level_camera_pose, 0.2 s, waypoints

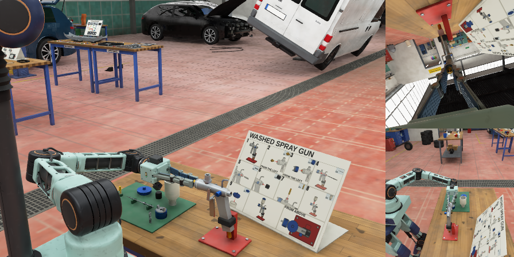R -11 568 1200, 80 1 -60, 60 -2 80, 16. Base. Camera 743, 0 31 95, 100 0 0
R497642550580501440560498580016 B500500500

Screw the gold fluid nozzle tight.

R497642550580500440560498580037
